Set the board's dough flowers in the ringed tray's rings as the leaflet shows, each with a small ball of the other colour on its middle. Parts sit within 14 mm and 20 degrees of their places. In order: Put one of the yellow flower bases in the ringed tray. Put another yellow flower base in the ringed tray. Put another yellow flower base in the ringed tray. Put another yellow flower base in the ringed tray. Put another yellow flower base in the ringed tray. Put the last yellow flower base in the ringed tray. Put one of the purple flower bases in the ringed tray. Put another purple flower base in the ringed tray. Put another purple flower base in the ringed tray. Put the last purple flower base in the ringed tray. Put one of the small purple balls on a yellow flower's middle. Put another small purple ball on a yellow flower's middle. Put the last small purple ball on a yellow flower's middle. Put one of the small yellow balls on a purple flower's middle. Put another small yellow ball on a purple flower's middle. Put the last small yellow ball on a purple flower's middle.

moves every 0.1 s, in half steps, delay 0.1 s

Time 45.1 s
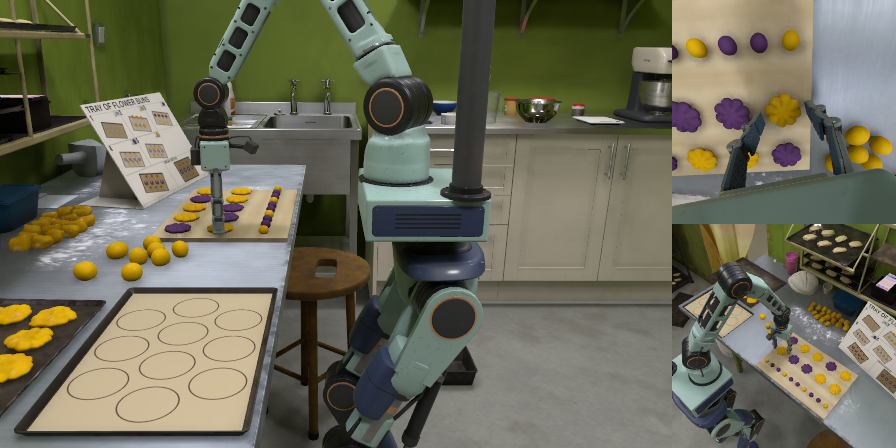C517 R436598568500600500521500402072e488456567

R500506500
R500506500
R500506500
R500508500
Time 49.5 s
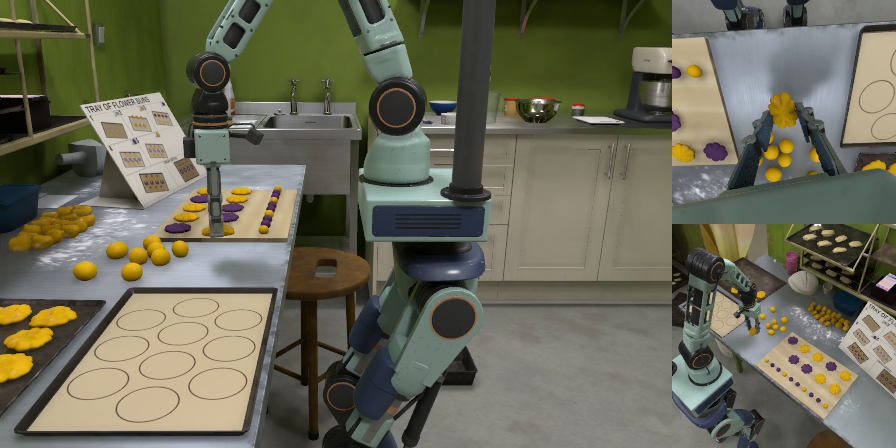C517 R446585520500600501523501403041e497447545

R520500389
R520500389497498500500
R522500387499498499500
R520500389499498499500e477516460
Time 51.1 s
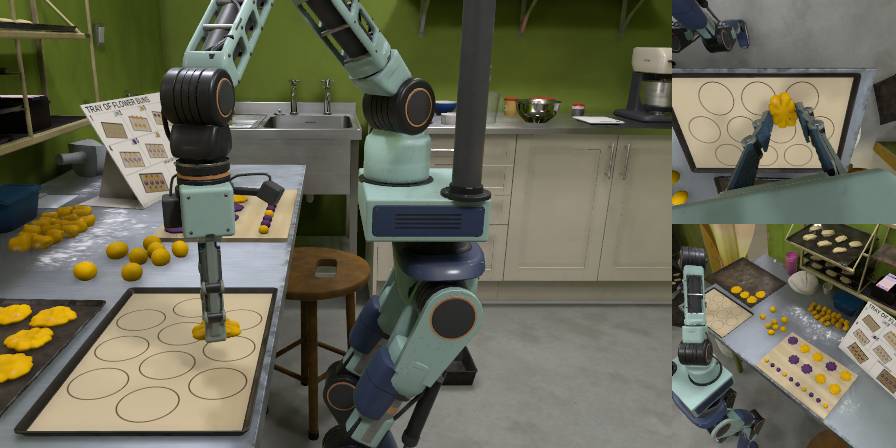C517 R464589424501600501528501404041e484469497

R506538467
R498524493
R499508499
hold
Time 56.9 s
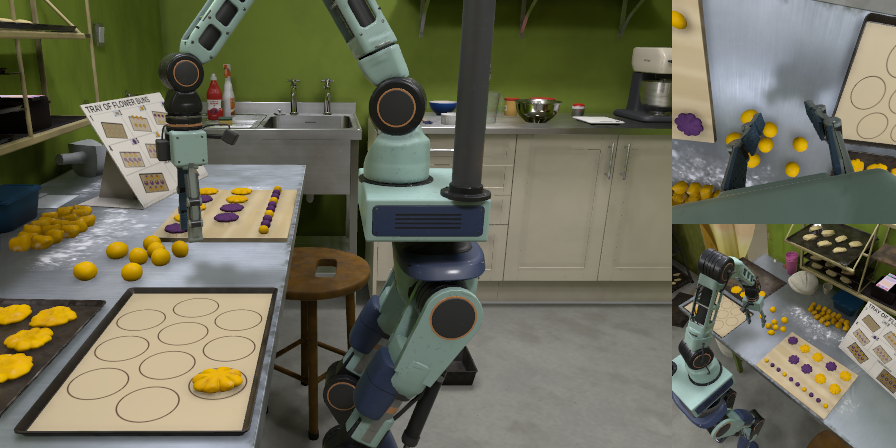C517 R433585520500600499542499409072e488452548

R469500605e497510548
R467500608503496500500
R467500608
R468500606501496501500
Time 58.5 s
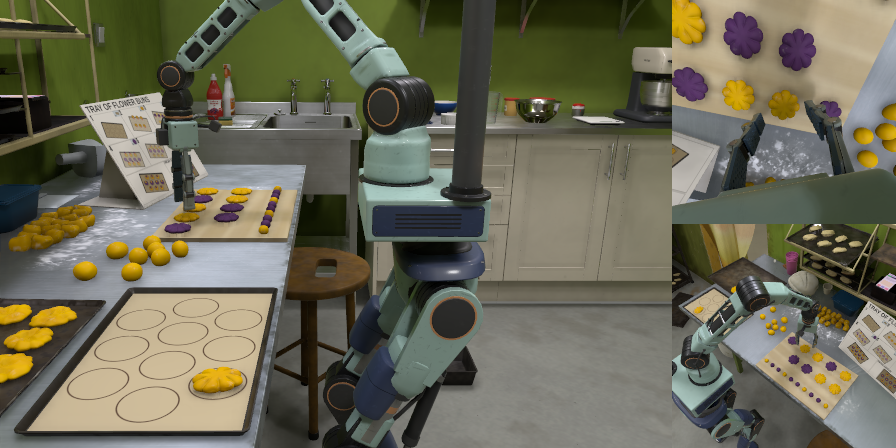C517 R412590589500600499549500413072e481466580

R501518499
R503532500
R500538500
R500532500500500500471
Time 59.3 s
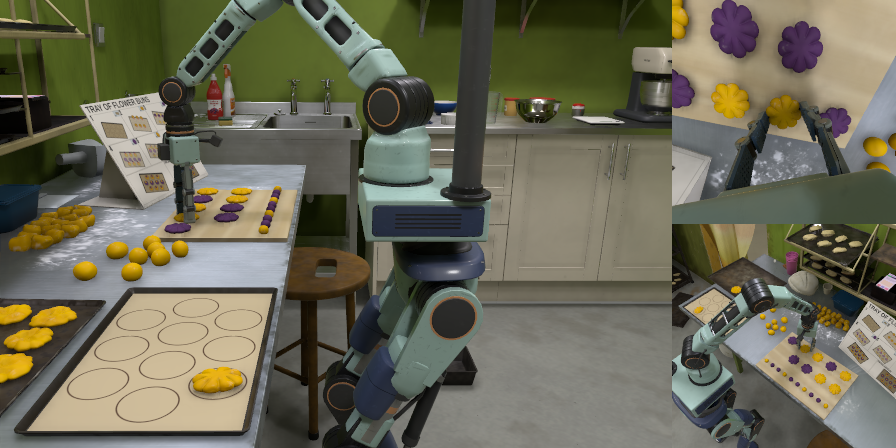C517 R412599589500600500549500413050e478470581

R499502501500500500497
hold
hold
R500500500
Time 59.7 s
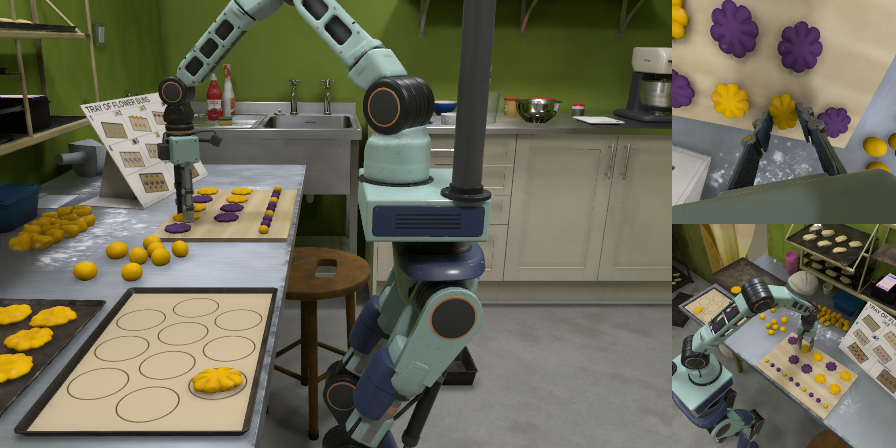C517 R412599589500600500549500413041e477470581

R500488500
R500474500
R500456500
R500450500
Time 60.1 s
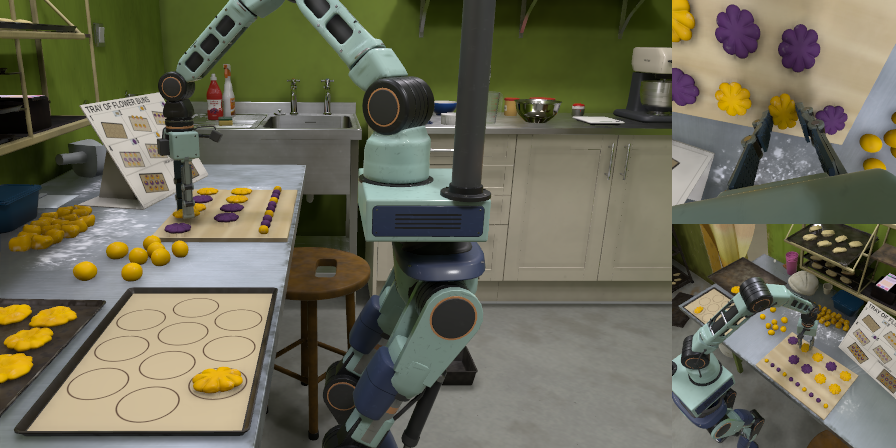C517 R413595589500600500549500413041e479468581

R500464500
hold
R500500500
hold
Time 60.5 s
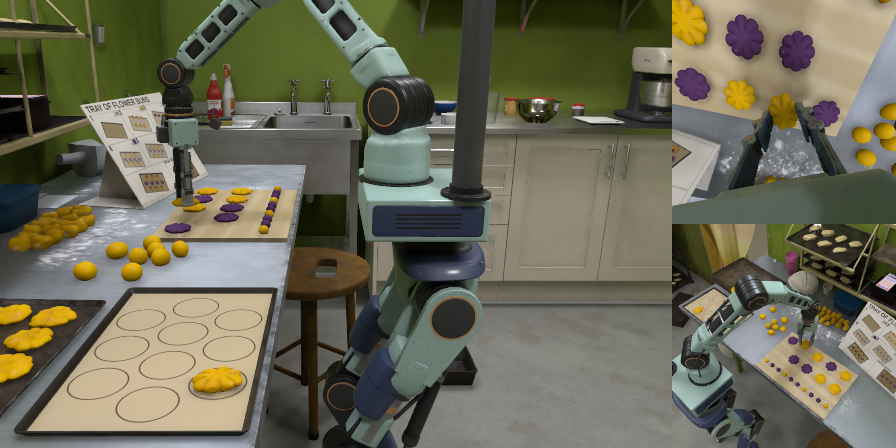C517 R412589589500600500549500413041e482465579

R500498497
R501490484500502500500e506494497
R503482464
R505482435500502500500
R507486406500504500500
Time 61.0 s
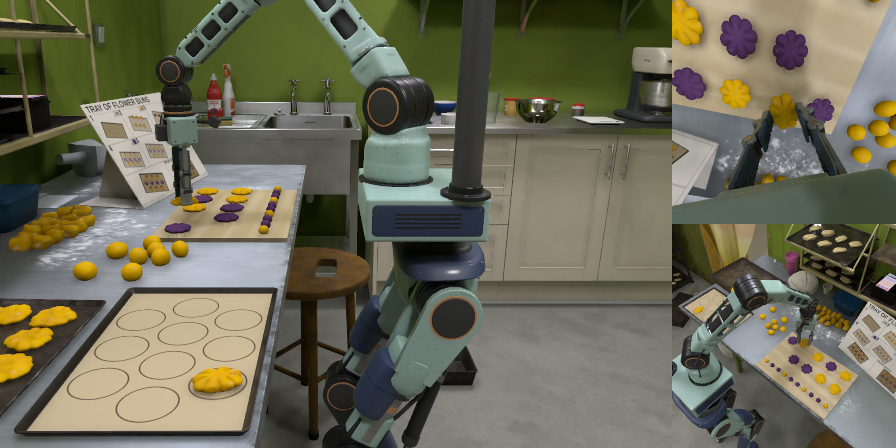C517 R413587586500600500548500412041e483464578

R508492393
R509496389501504499500
R509498392500504500500
R509500392499504499500
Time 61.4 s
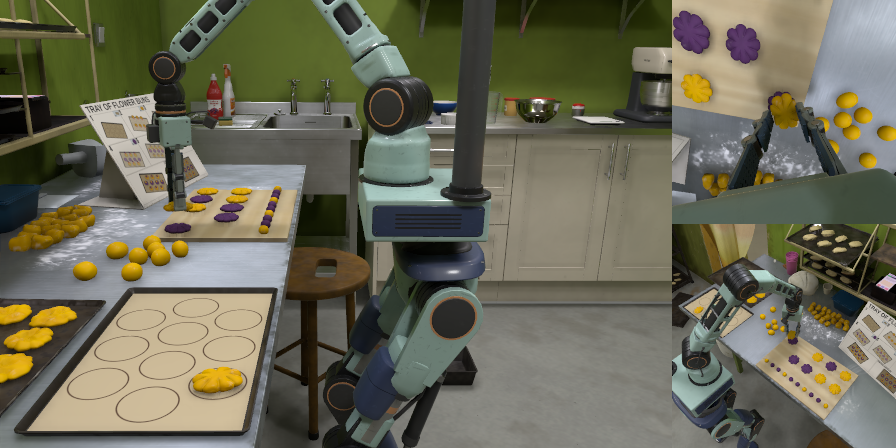C517 R415585564500600500546500411041e483459567

R508500393499504499500
R508500391
R509500389500504500500
R511498391e491500459
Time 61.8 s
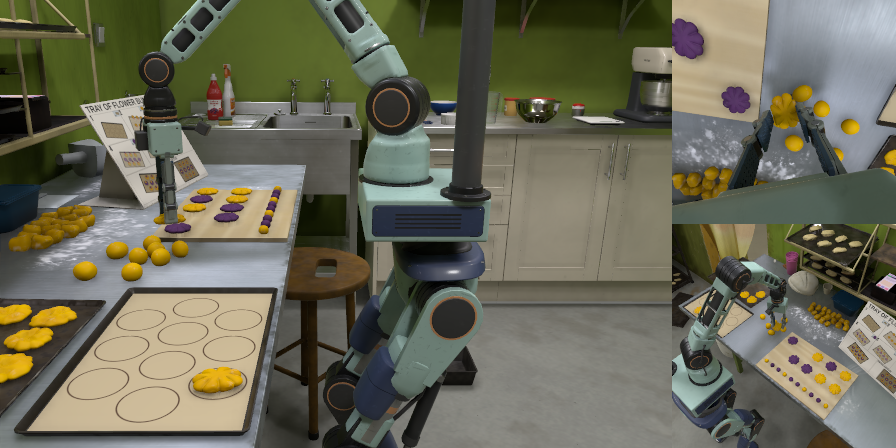C517 R417585540500600500544500410041e481457557

R508500391497504500500
R508500393497504500500
R509500389499504499500
R509500389500504500500
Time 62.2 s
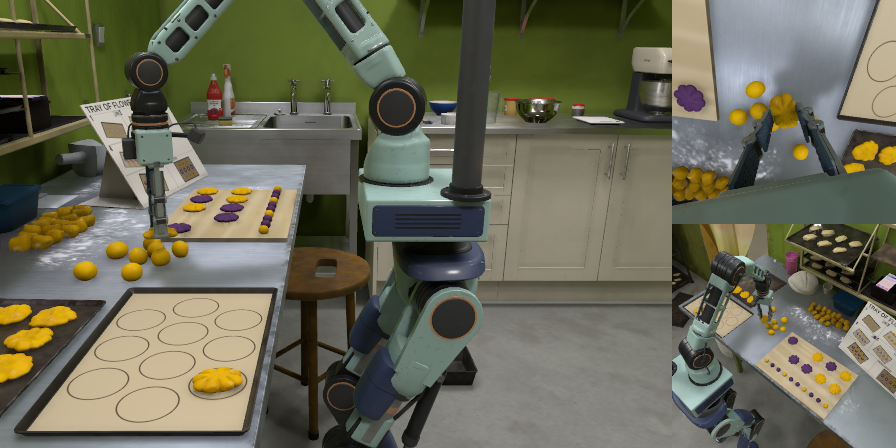C517 R419585517500600500541500409041e479458547

R509500392499504501500
R511500393
R509500389499504499500
R508500391
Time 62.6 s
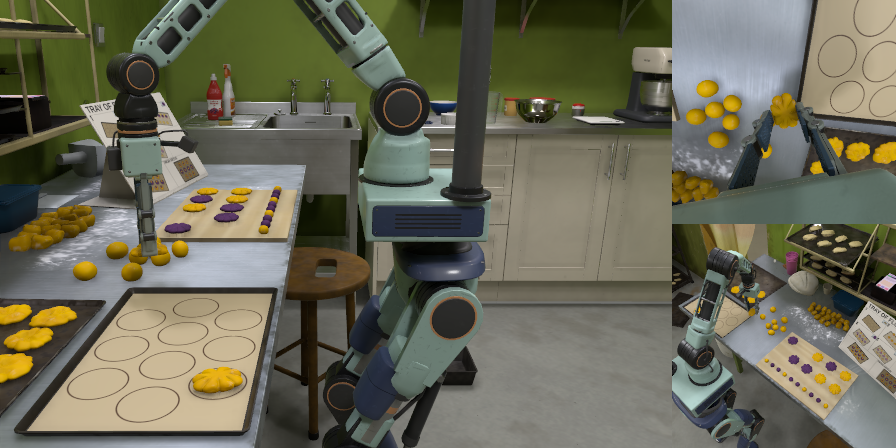C517 R421585493500600500538500408041e476460535

R508500393499504501500
R509498392499504501500
R509498389499504501500
R508500391499504501500
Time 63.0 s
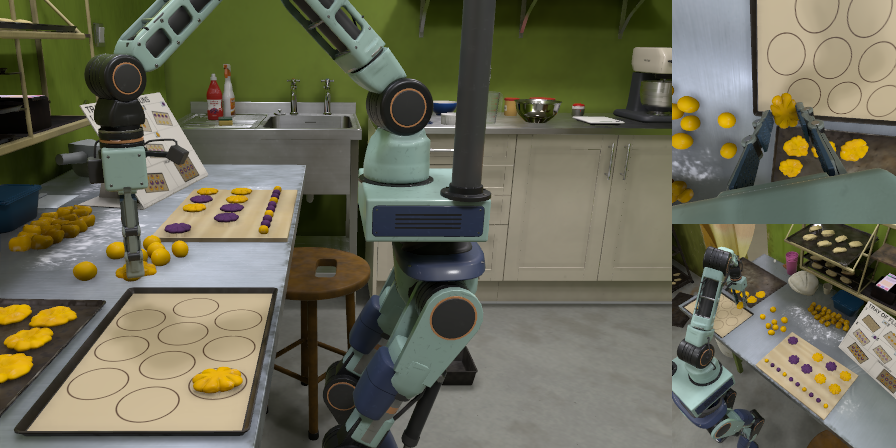C517 R423585469500600501535500406041e473466522

R509500389497504500500e487538443
R509502392e487542443
R508504393499504501500e494546435
R511508391
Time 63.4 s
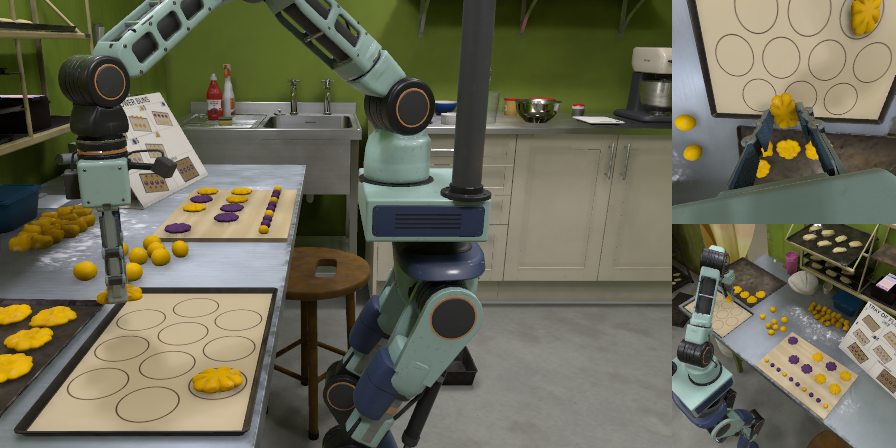C517 R425585445501600500533500405041e470474508

R509520398500504500500
R507532406
R504552428497502500500
R502562456
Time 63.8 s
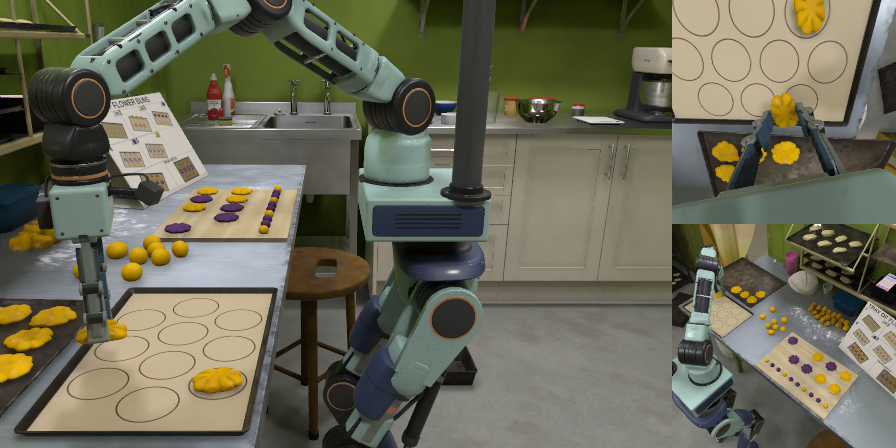C517 R427589423501600501530501405041e470488492

R499552483
R500534494
R500518500
R499508501499500501523
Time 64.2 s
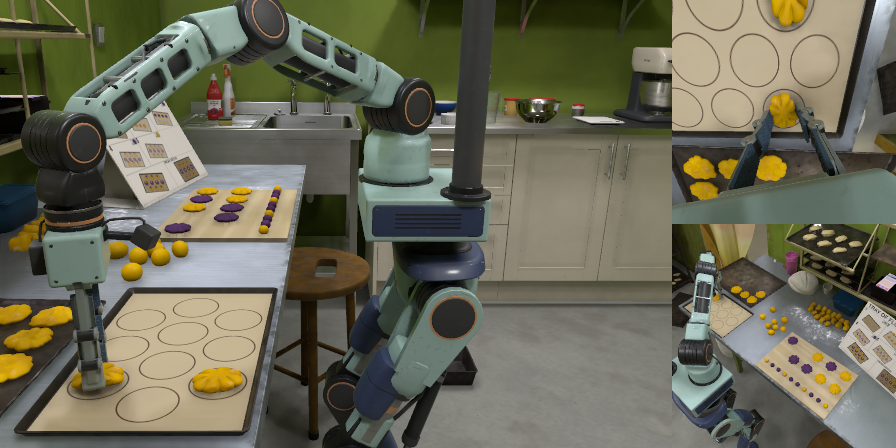C517 R427600417501600500529500404041e469497487

hold
hold
hold
hold
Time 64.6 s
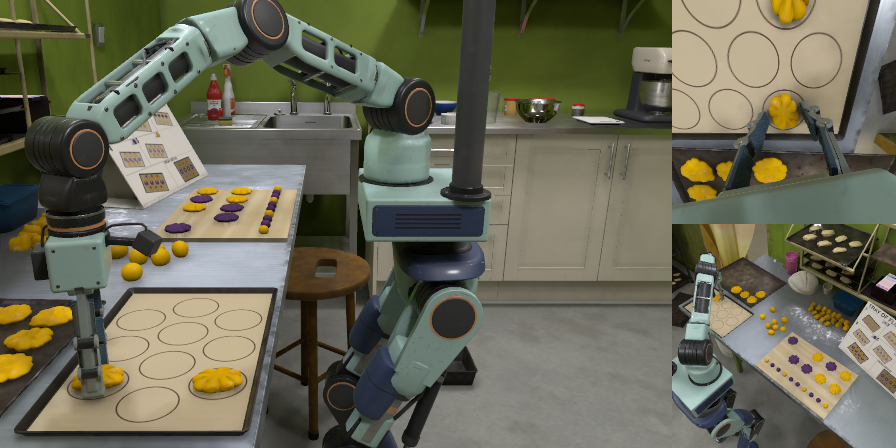C517 R427601417500600500529500404064e469497487

hold
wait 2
R500480500
R500456506
R498436528
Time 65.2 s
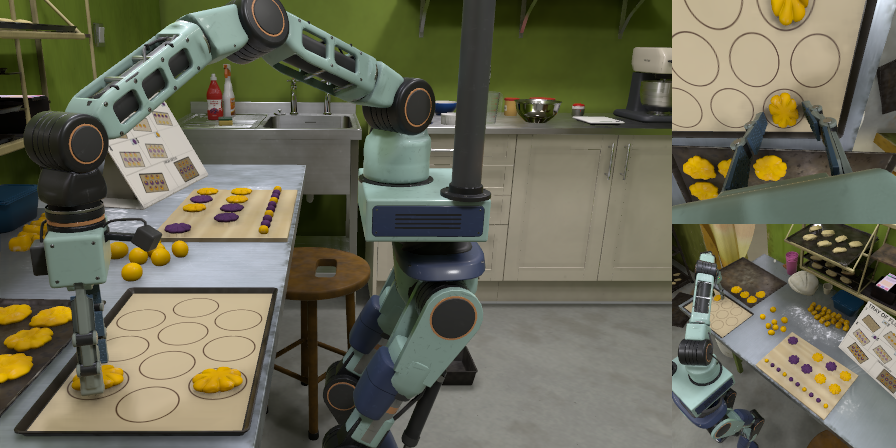C517 R427598417500600499529499404064e470496487

R496434558500500500508
R494450584
R492470604
R492488612e498442577
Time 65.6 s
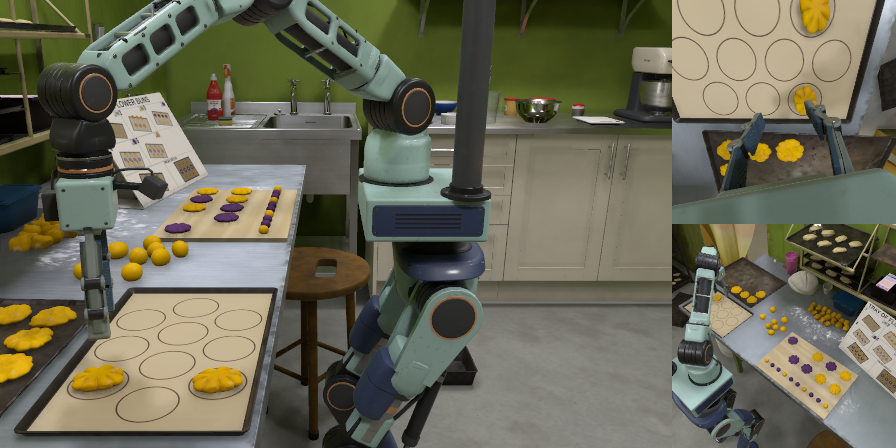C517 R426586431499600499529499404072e471482497

R492496612e499452572
R491498611e503458568
R491498611e507464563
R492500612503500500500e510468560
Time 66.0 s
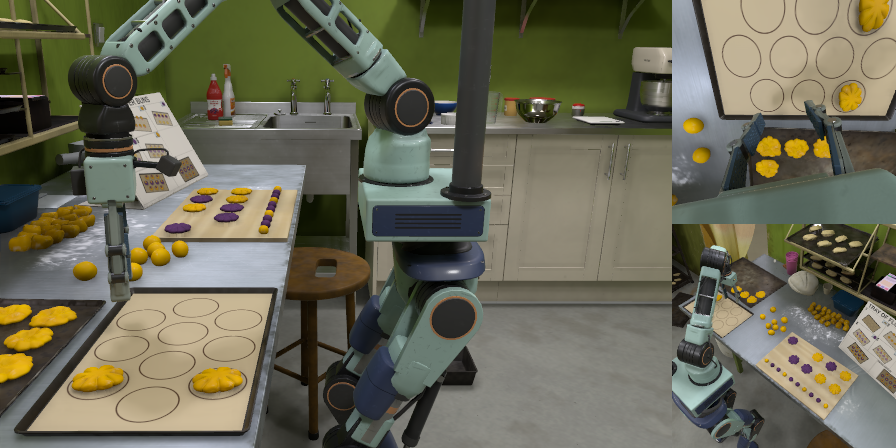C517 R424585456500600499529499404072e472470513

R492500612
R492500612
R491500611
R491500614
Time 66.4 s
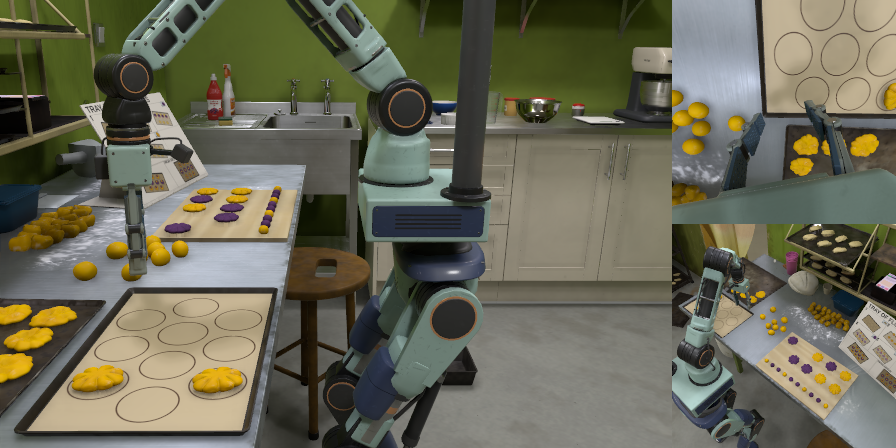C517 R422585480499600499530500404072e475463527

R492500612501498499500
R491500614
R491500611
R492500609
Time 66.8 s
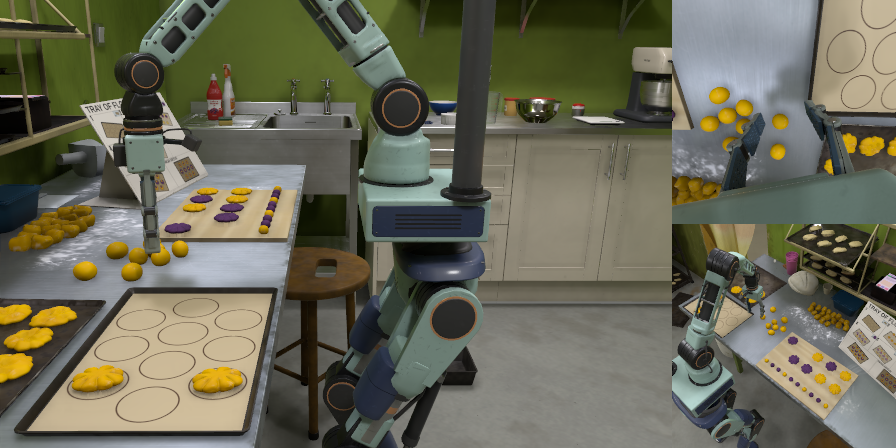C517 R420585505500600499530499405072e478459539

R492500612
R492500612
R491500614e509498552
R491502614e507502552
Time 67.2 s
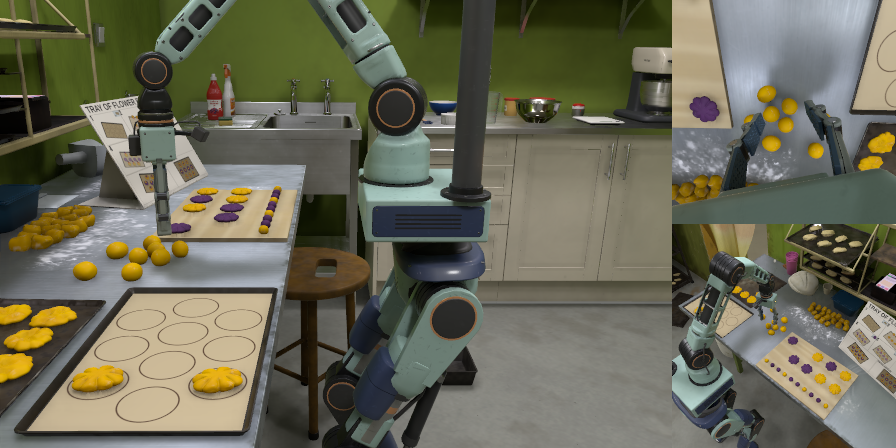C517 R418585529500600499530499405072e481457550

R491502611e506504546
R492500612e506504546
R492498612e506506546
R491500614
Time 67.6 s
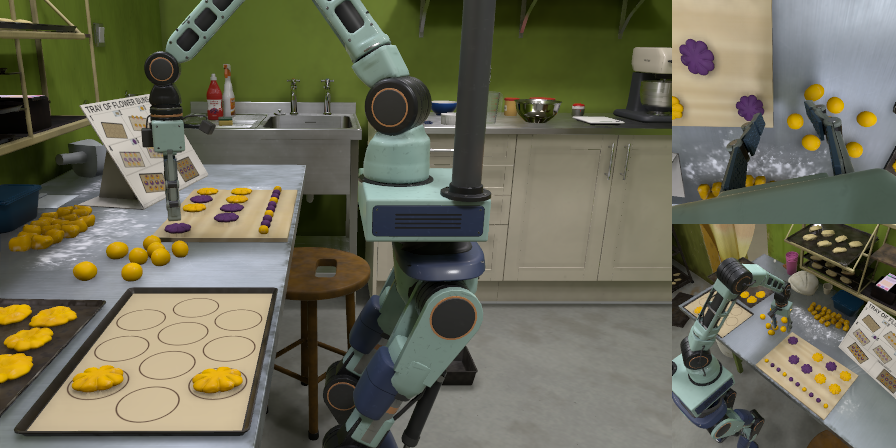C517 R417585554500600499530499405072e483457561

R492502612
R492500612503500500500
R491500611
R492502609
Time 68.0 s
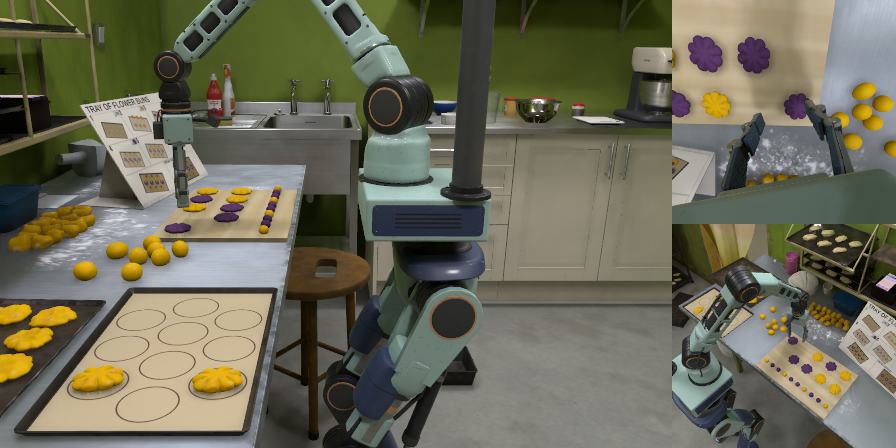C517 R415585578500600500531500405072e484460571

R491504614
R491508611
R492514604
R495522574
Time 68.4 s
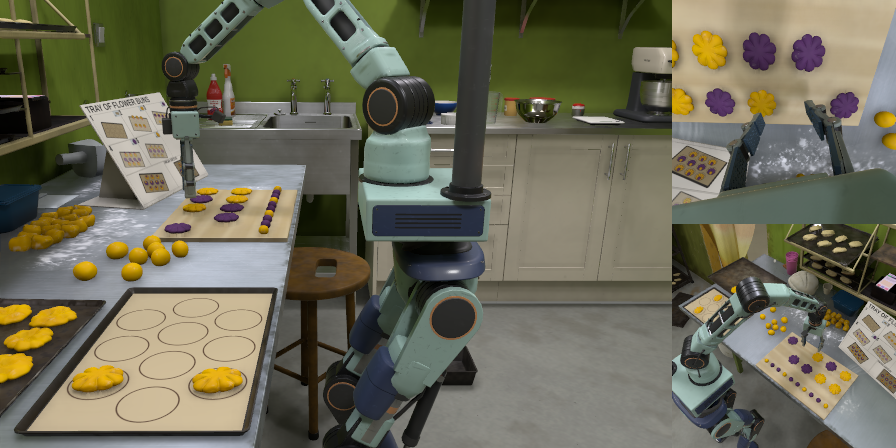C517 R413586603500600500531499405072e483466582

R498524541501498501500
R499516518
hold
R499500499
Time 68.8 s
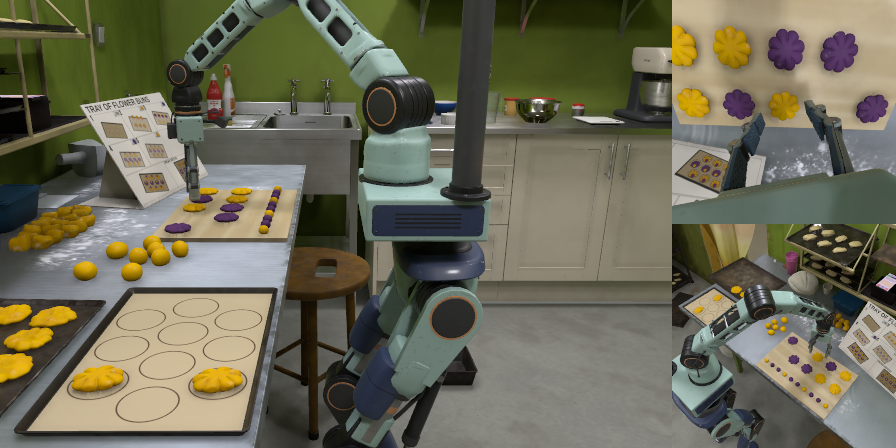C517 R412590611500600500531500405072e481471588

R499500499
R500504500
R500518500
R500534500
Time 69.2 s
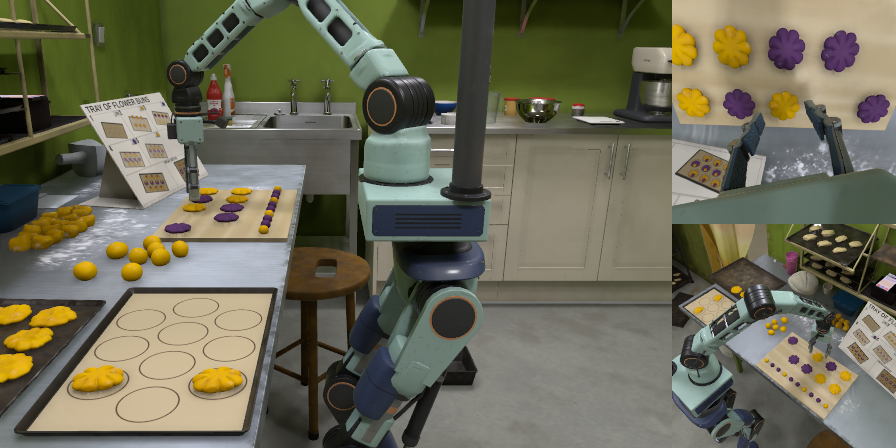C517 R412591611500600500531500405072e481471587

R500540500500498500500
R500532500500498500471e492518512
R500520500e496514510
R499510501
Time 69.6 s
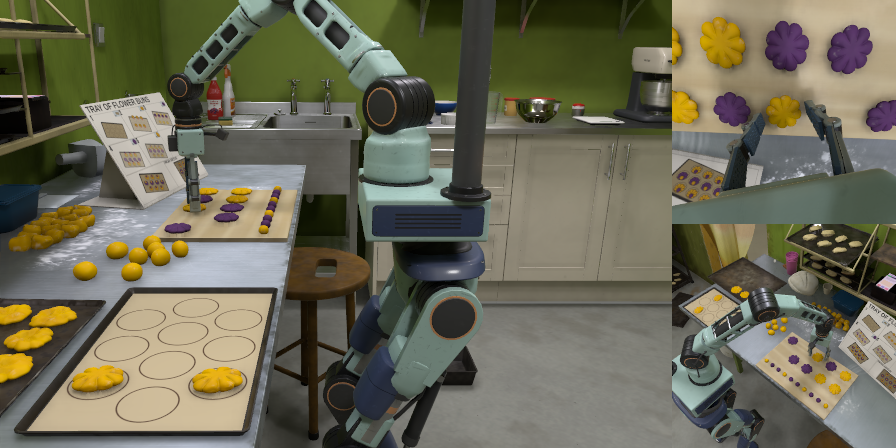C517 R412598611500600500532500405070e479474589

hold
hold
R500502500500500500497
hold
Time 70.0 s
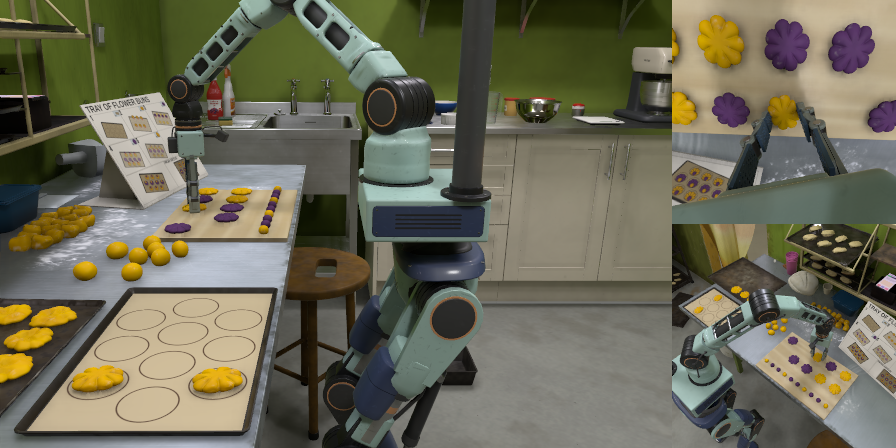C517 R412599611500600500532500405042e479475590

hold
R500500500
R500488500
R500472500
R500456500
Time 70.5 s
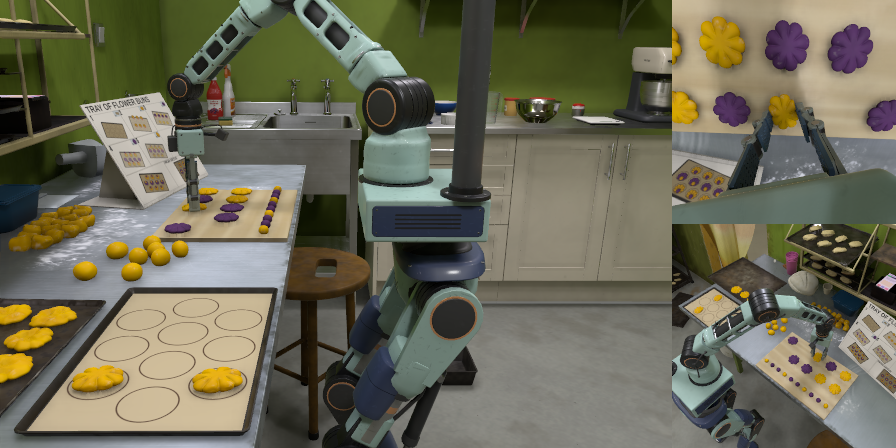C517 R412597611500600500532500405041e479475590

R500450500
R500466500
R500488500
hold
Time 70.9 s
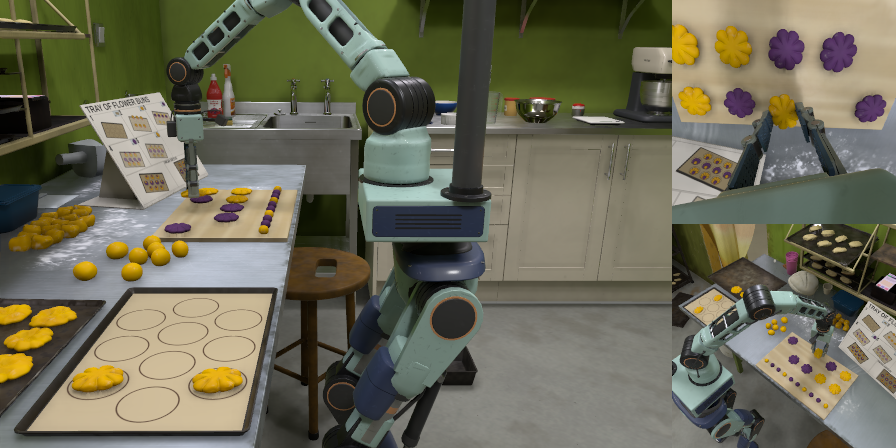C517 R412589611500600500532500405041e482471588

hold
R506490484500502500500
R512480463500504500500
R519478431500506500500
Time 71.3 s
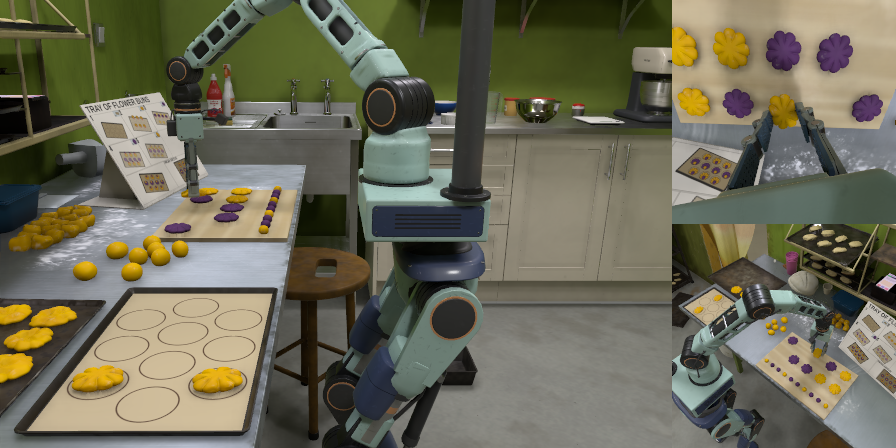C517 R413588609500600500531500405041e482470587

R528486407500508500500
R532492394500510500500
R533496392500512500500
R532500394499512499500
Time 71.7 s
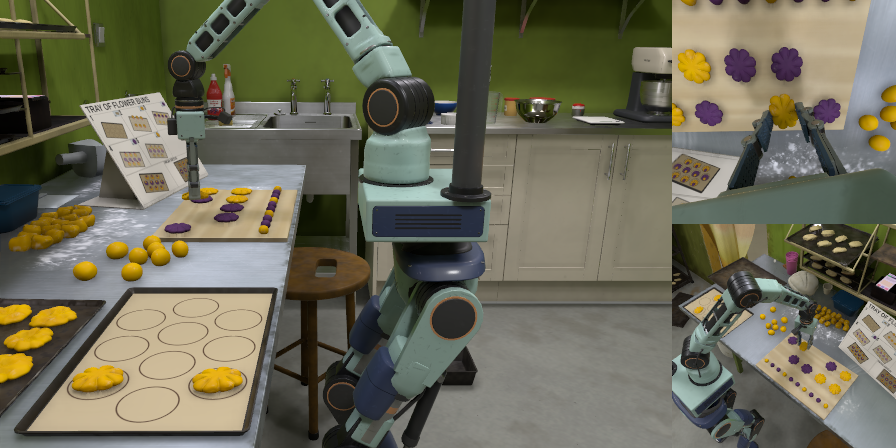C517 R419585588499600500525501403041e486461577

R532500394499510499500
R535500391499510499500
R533500392499510499500
R533500392499510499500
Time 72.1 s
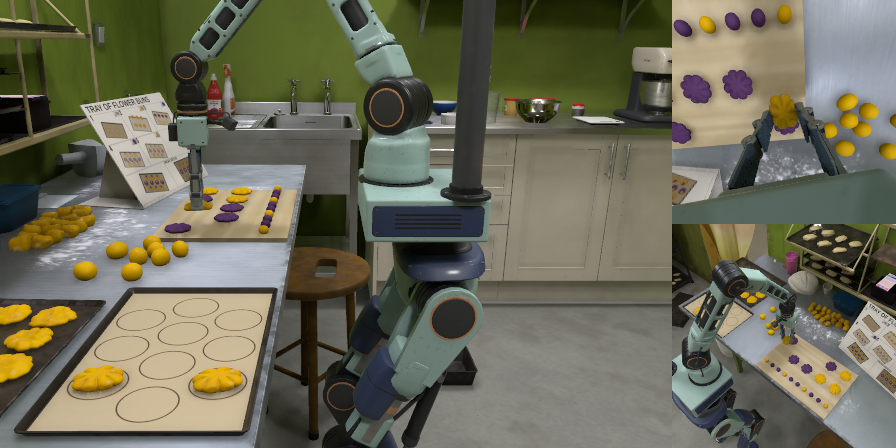C517 R427585565500600501517501401041e490454565

R532500391499510499500e511484458
R533500392499510499500e510488463
R532500394499510499500
R533500392499510499500
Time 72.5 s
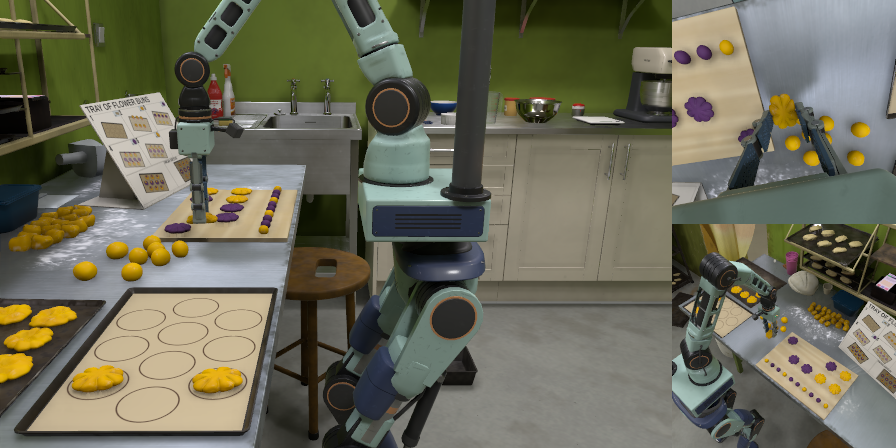C517 R434585542500600501509501400041e492450555

R533500389499510499500
R532500391497510500500
R532500394497510500500
R533500392499510499500
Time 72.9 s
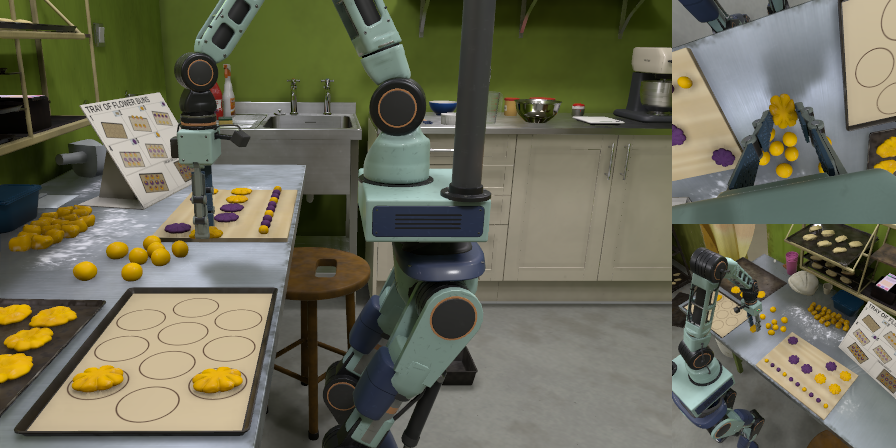C517 R441585518500600500501500400041e494449545

R533500392499510499500
R533500392499510499500
R533500392497510500500
R533500392499510501500
